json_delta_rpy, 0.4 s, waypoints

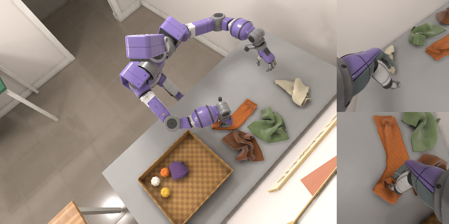R 541 -52 28, -45 -25 -86, 76 40 -51, 0, tips 16 43 122, 21 57 125, 4 55 124, -13 53 122. L 606 364 152, 0 0 -100, -99 17 0, 52, tips 14 -13 124, 21 -80 125, 4 -80 126, -13 -81 122. Base. Camera 760 -518 1311, -39 24 -89, 80 57 -19

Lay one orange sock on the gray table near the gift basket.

{"right": {"position": {"x": 3.3, "y": 2.3, "z": 0.0}, "rotation": {"roll": 7.5, "pitch": -13.2, "yaw": -0.8}, "grip": 0.15, "thumb": {"thumb_x": -1.4, "thumb_y": -11.9, "thumb_z": 2.1}, "index": {"index_x": 0.1, "index_y": 4.5, "index_z": -0.3}, "middle": {"middle_x": 0.0, "middle_y": 6.5, "middle_z": 1.4}, "ring": {"ring_x": 0.0, "ring_y": 10.0, "ring_z": -0.1}}, "left": {"position": {"x": -0.8, "y": 0.2, "z": 0.7}, "rotation": {"roll": 0.0, "pitch": 0.0, "yaw": 0.5}, "thumb": {"thumb_x": 0.1, "thumb_y": -0.5, "thumb_z": 0.0}, "index": {"index_x": 0.0, "index_y": -0.2, "index_z": 0.0}, "middle": {"middle_x": 0.0, "middle_y": 0.6, "middle_z": 0.0}, "ring": {"ring_x": 0.0, "ring_y": 0.4, "ring_z": 0.0}}, "base": {"forward": -0.1, "left": 0.2, "turn_left": 0.0}}
